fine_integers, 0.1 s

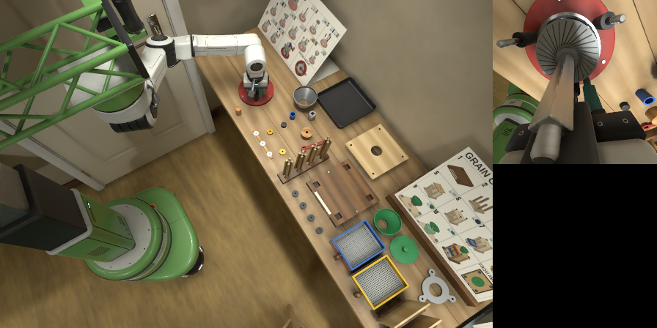R 778 133 58, 0 0 -100, 86 -51 0, 30. Base. Camera 398 -536 1203, 15 34 -93, 86 -50 -4
77753,13321,5785,-27234,-15604,63,2991,0,0,0

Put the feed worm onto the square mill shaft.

77805,13193,8647,-27233,-15610,63,4691,2,11,0
